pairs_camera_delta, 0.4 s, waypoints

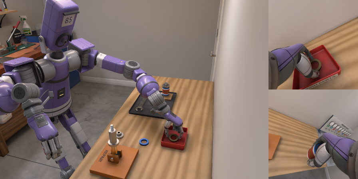R -287 214 771, 2 90 43, 67 30 -68, 41, tips 15 18 124, 21 73 125, 4 75 125, -12 68 122. L 210 248 1153, 0 95 31, -95 -9 28, 29, tips 15 -16 124, 14 -76 125, 7 -45 63, -10 -43 56. Base. Camera 775, -4 -89 -45

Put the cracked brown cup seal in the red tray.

R: position x=+1 y=+0 z=+0 grip=-15 thumb thumb_x=+1 thumb_y=+20 thumb_z=-4 index index_x=-1 index_y=-12 index_z=-2 middle middle_x=+1 middle_y=-8 middle_z=-2 ring ring_x=+0 ring_y=+0 ring_z=+0 | L: position x=+0 y=+3 z=+1 rotation rx=+0.0 ry=+0.8 rz=+0.3 grip=-15 thumb thumb_x=+1 thumb_y=-12 thumb_z=-1 index index_x=+1 index_y=+12 index_z=-2 middle middle_x=+0 middle_y=+0 middle_z=+0 ring ring_x=+0 ring_y=+0 ring_z=+0 | base forward=+0 left=+0 turn_left=+0.0
